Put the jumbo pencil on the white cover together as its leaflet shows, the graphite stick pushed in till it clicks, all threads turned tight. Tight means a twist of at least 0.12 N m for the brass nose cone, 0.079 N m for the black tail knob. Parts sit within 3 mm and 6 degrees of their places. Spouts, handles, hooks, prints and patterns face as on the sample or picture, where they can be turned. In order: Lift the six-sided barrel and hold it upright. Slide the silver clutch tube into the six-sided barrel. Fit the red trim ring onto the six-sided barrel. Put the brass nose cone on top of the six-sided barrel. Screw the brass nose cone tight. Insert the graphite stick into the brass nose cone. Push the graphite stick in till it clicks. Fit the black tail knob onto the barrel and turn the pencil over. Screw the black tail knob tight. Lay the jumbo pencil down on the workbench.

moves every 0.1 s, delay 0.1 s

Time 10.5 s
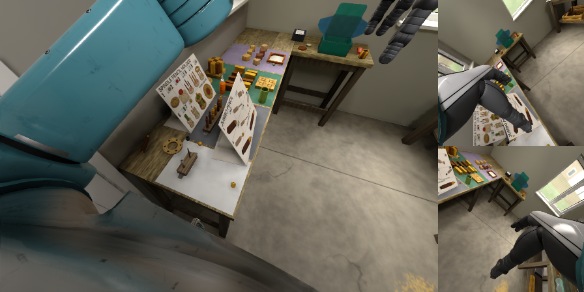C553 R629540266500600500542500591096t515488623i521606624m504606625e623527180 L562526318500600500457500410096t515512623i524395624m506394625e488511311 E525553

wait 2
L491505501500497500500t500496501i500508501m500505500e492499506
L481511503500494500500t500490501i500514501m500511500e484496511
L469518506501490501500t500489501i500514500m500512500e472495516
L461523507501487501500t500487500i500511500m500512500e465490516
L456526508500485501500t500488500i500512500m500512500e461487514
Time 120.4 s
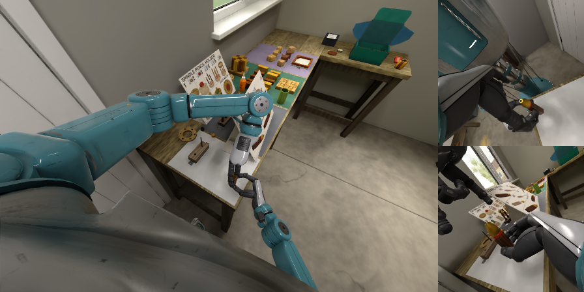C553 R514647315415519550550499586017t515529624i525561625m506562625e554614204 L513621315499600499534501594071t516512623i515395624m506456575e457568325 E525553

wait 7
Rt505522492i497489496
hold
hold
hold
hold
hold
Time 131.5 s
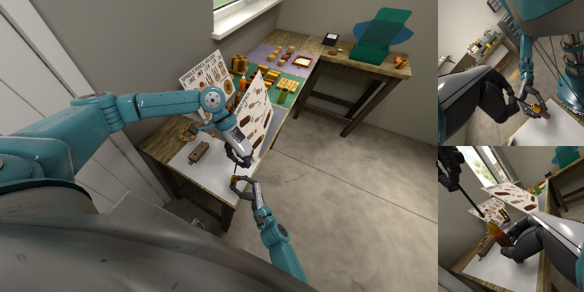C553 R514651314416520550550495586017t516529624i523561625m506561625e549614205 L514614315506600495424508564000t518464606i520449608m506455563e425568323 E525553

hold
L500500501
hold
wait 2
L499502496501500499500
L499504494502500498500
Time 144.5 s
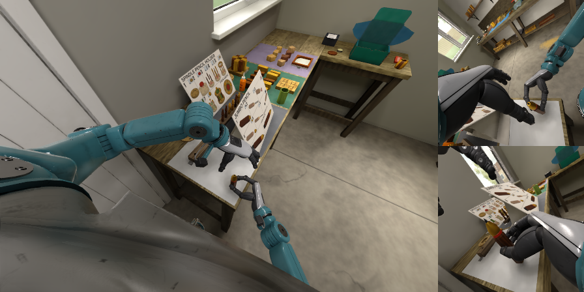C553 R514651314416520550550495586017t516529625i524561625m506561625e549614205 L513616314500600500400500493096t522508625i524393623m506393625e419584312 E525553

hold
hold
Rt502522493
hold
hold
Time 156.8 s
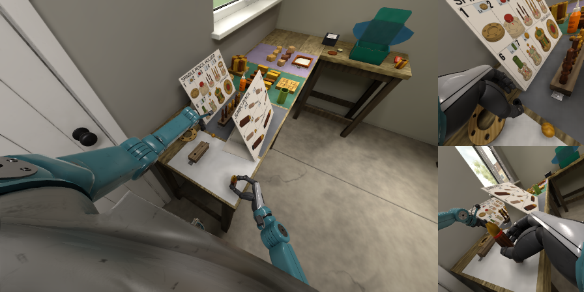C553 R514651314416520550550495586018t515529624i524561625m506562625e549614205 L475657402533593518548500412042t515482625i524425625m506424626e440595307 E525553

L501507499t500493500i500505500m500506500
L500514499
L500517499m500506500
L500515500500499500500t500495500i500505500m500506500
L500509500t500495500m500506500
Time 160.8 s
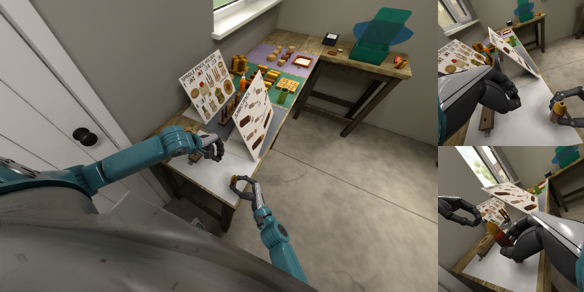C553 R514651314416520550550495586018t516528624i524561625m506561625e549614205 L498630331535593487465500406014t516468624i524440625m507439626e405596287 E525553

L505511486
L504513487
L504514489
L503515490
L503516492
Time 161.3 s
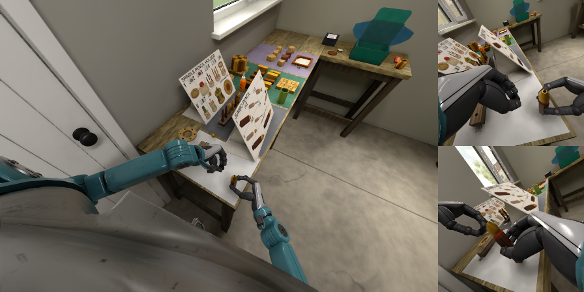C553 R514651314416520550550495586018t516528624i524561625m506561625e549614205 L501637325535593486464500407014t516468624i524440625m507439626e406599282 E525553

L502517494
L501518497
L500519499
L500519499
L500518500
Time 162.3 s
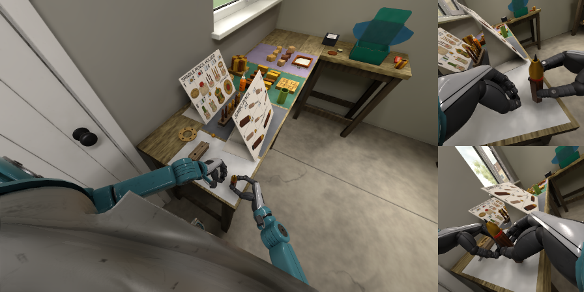C553 R514651314416520550550495586018t516528624i524561625m506561625e549614205 L501656322535593486464500407014t516468624i524440625m507439626e409603275 E525553

L500517500
L500517500
L500513500
L500506500
hold
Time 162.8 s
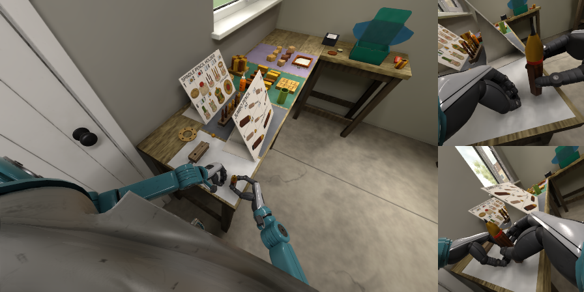C553 R514651314416520550550495586018t516528624i524561625m506561625e549614205 L501664322535593486464500407014t516468624i524440625m507439626e411605273 E525553

hold
Lt500494499i500502500m499504499
Lt500501500i500501500m500501500
Li500499500m500499500
Lt500501500i500498500m500498500
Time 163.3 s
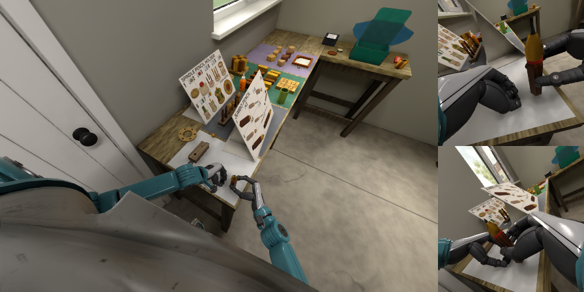C553 R514651314416520550550495586018t516528624i524561625m506561625e549614205 L501664322535593486464500407016t516470625i524439625m507439626e412605273 E525553

Lt500501500i500497500m500497500
Lt500502500i500497500m500497500
Lt500508499i500491500m500491499
Lt500510499i500489500m500489499
hold
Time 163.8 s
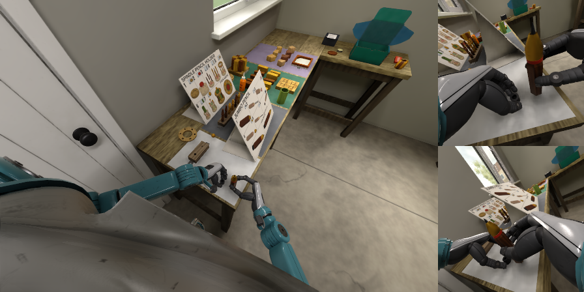C553 R514651314416520550550495586018t516528624i524561625m506561625e549614205 L501664322535593486464500407031t516476624i524430625m507430625e412605273 E525553

Lm500496500
hold
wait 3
L500499500
L500498500
L500493500
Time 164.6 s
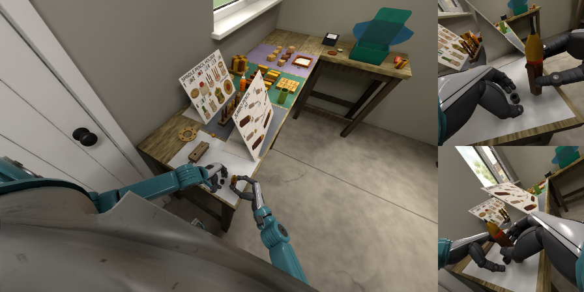C553 R514651314416520550550495586018t516528624i524561625m506561625e549614205 L501664322535593486464500407040t515481624i524426625m507425625e411605273 E525553

L500485500e495496505
R500496500 L500474500e492494508
R500488500 L499464501
R499482502500497500500 L497460502501504501500
R496481505500492500500 L492462504503511503500
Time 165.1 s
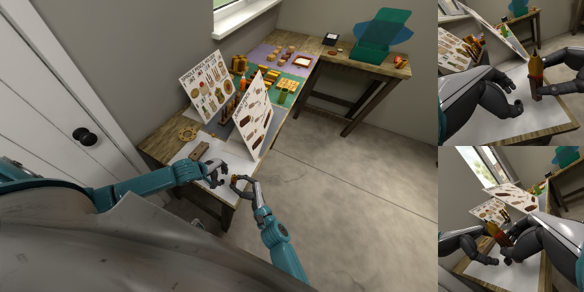C553 R514649314416520550550495586018t516528624i524561625m506561625e551614204 L501653322535593487464500407040t515481624i524426625m507425625e409603276 E525553

R493486509500486500500 L488468506505518505500
R490493512499481500500 L484473508507523507500
R488499514498477500500 L482475509508525507500
R488501515498476500500 L482475509508525507500
R488501514499476500500 L482476509507525507500
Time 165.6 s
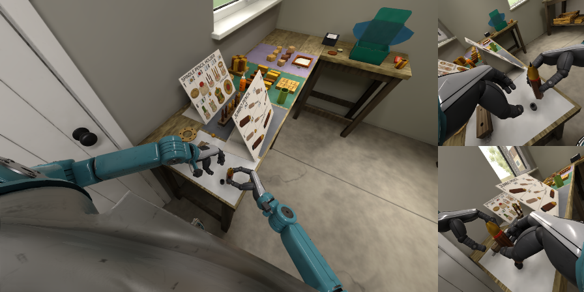C553 R509643318406520526525496597018t516528624i524561625m506561625e567612218 L494637326522597487436504424040t515481624i524426625m507425625e398588291 E525553

R488501513499478500500 L482476508507526507500
R490501512499482499500 L482476508507525507500
R492500509499487499500 L483477507507524507500
R495500504499492500500 L485481506506521506500
R498500501500496500500t503519494i498492498 L489486504504516504500
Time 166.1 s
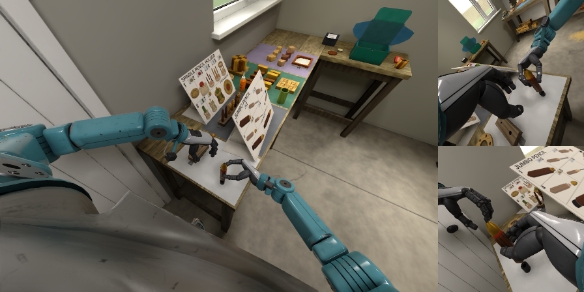C553 R504643323403520491490498599018t516528624i524561625m506561625e565604241 L484624330505600495408502460040t515481624i524426625m507425625e391570301 E525553

L494491503503509502500
L497496501501504501500
hold
hold
hold
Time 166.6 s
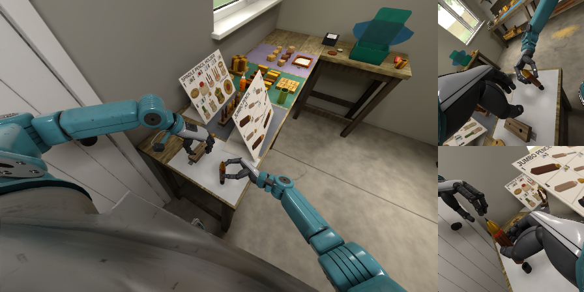C553 R503643323403520487487498599018t517529624i524562626m506561625e564603244 L481620332500600499403500475040t515481624i524426625m507425625e390566302 E525553

hold
R501504499501500501500e499498504
R501507499503500501500e496496506
R500508499e494496507
R499507499501500501500e494497506
R500505500t501518494i499490496e494497506
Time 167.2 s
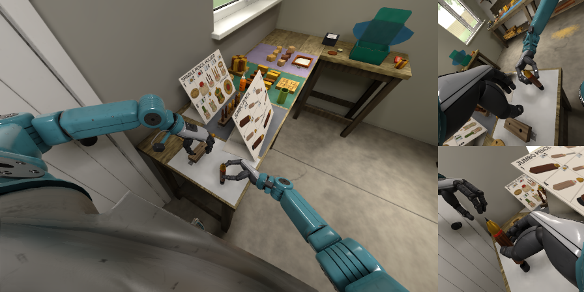C553 R504646323403520488487495599018t517529624i524562626m506561625e563602246 L481620332500600499403500475040t515481624i524426625m507425625e390566302 E525553

R501505500e493497505
R500505500
R499506500
R500505500500503500500
R500503499500506499500
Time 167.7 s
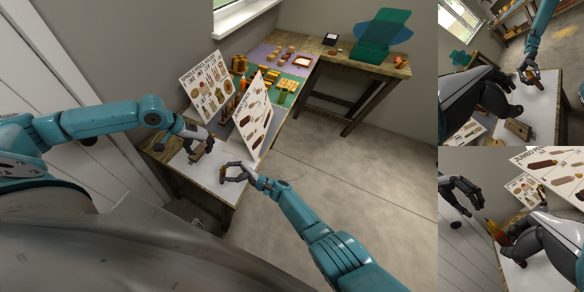C553 R504649323403519488487494599017t517529624i524562625m506561625e559600250 L481620332500600499403500475040t515481624i524426625m507425625e390566302 E525553

R502503497500511499500
R501503496500515500500
R501503496499517500500t499517495i498490497
R501502496499517500500 L500500501
R501502496500517500500
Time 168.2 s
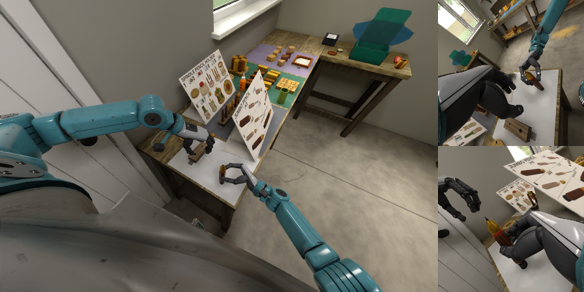C553 R503649323402519508507494600017t518529624i524562625m507561625e562608235 L481620332500600499403500475040t515481624i524426625m507425625e390566302 E525553

R501502496500517500500
R500502496500517499500
R500502496499515499500
R500500497499510500500
R501496499
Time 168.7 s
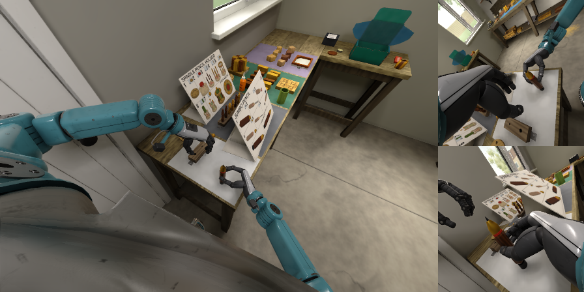C553 R504649322408519535535494594018t517529624i524562625m507561625e554613220 L481620332500600499403500475040t515481624i524426625m507425625e390566302 E525553

R501491500
R500487500
R500487500
R500490500
hold
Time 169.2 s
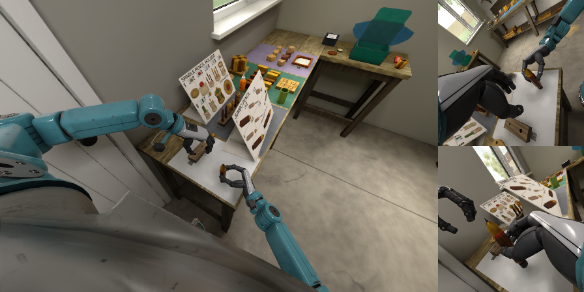C553 R504645322410520538538495592018t516529624i524561625m506561625e556613217 L481620332500600499403500475040t515481624i524426625m507425625e390566302 E525553

hold
hold
R501498500496501506500 Lt500502500i500497500m500498500
R502496499491501513500
R504494498485502521500 Li500498500
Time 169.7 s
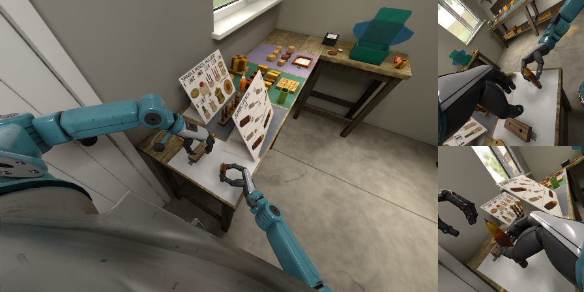C553 R504643322409518538539498592018t516529624i524561625m506562625e558613217 L481620332500600499403500475041t515481624i524425625m507425625e390566302 E525553

R505492498480502527500
R505491498478502531500
R504491497477502532500
R503491496476502533500e518496502
R503490497476503533500e516496501
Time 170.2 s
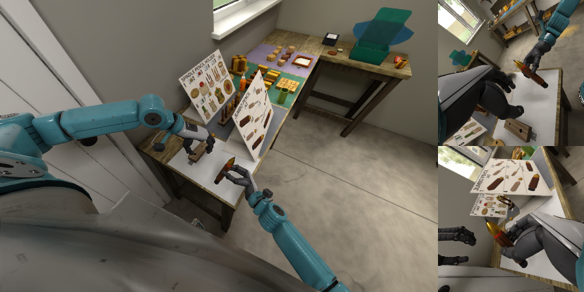C553 R506638321410487541531546583018t516529624i524561625m506562625e569612219 L481620332500600499403500475044t515482624i524423625m507424625e390566302 E525553

R504489497476503533500e515496501
R503490496476503533500
R503490496476502533500
R503491496477502533500 L501499499500499500500
R503492496478501534500e503500495 L507495497500495500500
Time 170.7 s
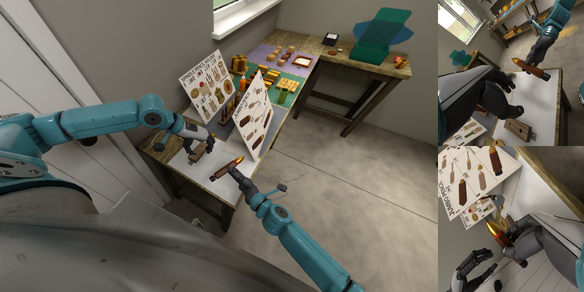C553 R508631320430459558493585553018t516529624i524561625m506562625e577609219 L481620332500600499403500475044t515482624i524423625m507424625e390566302 E525553

R502494496478500534500e496503491 L515489494500490500500
R502496496479500534500 L524481490501483500500
R502497496479500535500 L532475487501477500500
R503497497479499535500e489505489 L537472485500473500500
R503497497480499535500 L539470485500471500500
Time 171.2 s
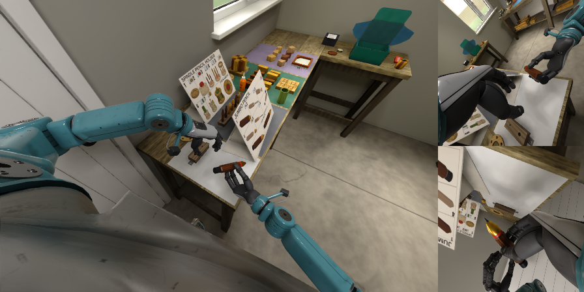C553 R511628318460450577441578519018t516529624i524561625m506562625e576610215 L490613328500600500411500454044t515483624i524423625m507424625e397573305 E525553

R503497496480500535500e486505487 L539469484500471500500
R503496496480500534500e486504488 L537470485500471500500
R503496496481499531500e486504488 L532476486500474501500
R503496497483499529500e486504489 L527482488500478501500e557485522
R502496498486500524500e489503492 L518493492501485500500e531469525
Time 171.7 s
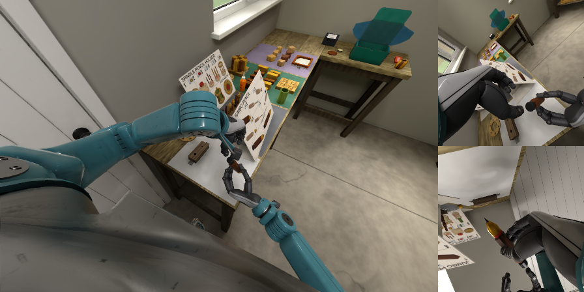C553 R513627317486465593405532498018t516529624i524561625m506562625e569613209 L509598320500600500445500416044t515483624i524423625m507424625e434585315 E525553

R502497499489500518500e494501495 L509506497501493500500e508474517
R501499499493500512500 L503511498e499489506
R500499500 L501506499e498497502
Le499499500
hold
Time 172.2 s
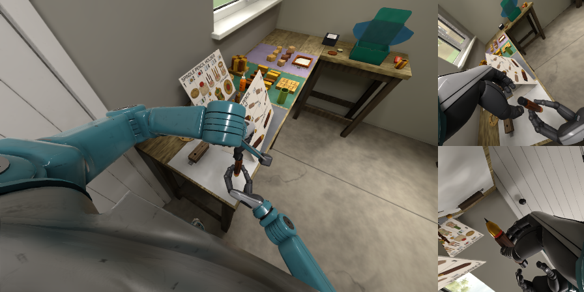C553 R515626317494479598400502495018t516529624i524561625m506562625e566613206 L515598318500600501457501410044t515483624i524423625m507424625e441576322 E525553

Ri499492498
hold
hold
Rt501519494i498491497m499491496 L501506502499500500500t500497500i500503500m500503500
Rt501521493i498490497 L502512503i500501500m500502500
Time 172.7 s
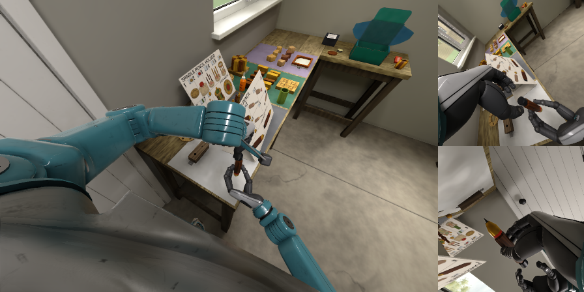C553 R515626317494478597400502495018t516529624i524562626m506562625e566613206 L515598318500600501457501410044t515483624i524423625m507424625e441576322 E525553

L501515503t500491499i500504500m499504499
L500515501t500500501i500501500m500501500
L500514501t500493499i500504499m500504499
L500512500t500502501i500501501m500500501
L500507500i500500501
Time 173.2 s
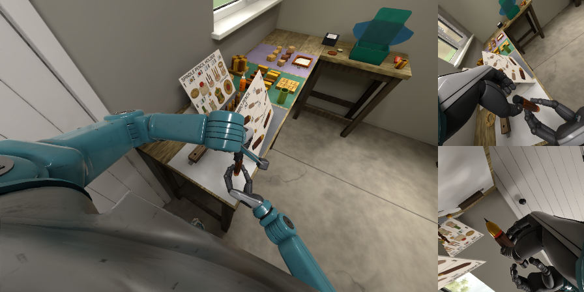C553 R515626317494478597400502495017t516529624i524562626m506562625e566613206 L515605319500600500457500410035t515478624i524427625m507427625e439579320 E525553

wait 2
Lt500501500
hold
Lt500495500i500507500m500506500
L500500500500501500500
L500500500500502500500t500495500i500507500m500506500
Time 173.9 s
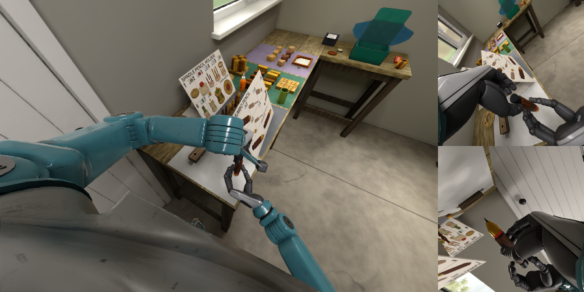C553 R515626317494478597400502495017t516529624i524562626m506562625e566613206 L515607319500600500457500410032t515477625i524430626m506430626e438580320 E525553

L500500500500503500500t500495500i500508500m500506500
L500500500500504500500t500495500i500507500m500506500
L500500500500505500500t500498500i500508500m500506500
L500500500500512500500t500501499i500508499m500506499
L500500500500523500500i500508499m500506499
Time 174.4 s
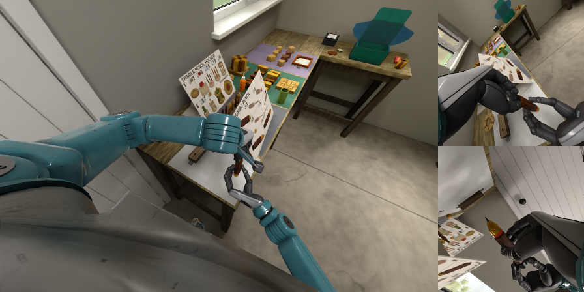C553 R515626317494478597400502495017t516529624i524562626m506562625e566613206 L515607319500600500450500413017t515472625i524441626m506439626e436579320 E525553

L500501500499535500500t500501500i500502499m500506500
L500501499499544500500m500505500
L500500499500549500500m500505500e471476504
L500500499500551499500t500494499i499504499m500501499
L500500500499551499500t500488497i498507498m500503498
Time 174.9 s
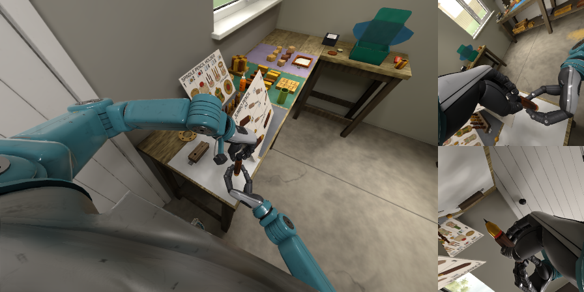C553 R515626317494478597400502495017t515529624i524562626m506562625e566613206 L516607318499600500405499468016t516475625i524444625m506446626e423571321 E525553

L500500500499551500500t500481495i498510497m499506496
L500500500499551500500m499507496
L501500499499551499500t501482495i498511496m499508496
L500499499499551499500
L500499499500552500500
